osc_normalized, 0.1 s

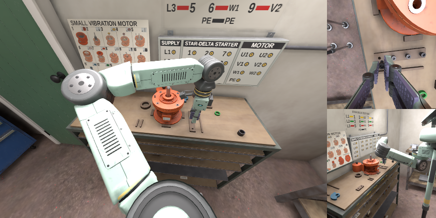R 610 -81 100, 0 0 -100, 100 -8 0, 10. Base. Head 9 43. Camera 238 12 494, 72 11 -68, 15 -99 0

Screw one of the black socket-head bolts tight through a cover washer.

[0.037, 0.027, 0.126, 0.002, -0.014, 0.080, 0.88, 0.000, 0.000, 0.000, 0.000, 0.000]
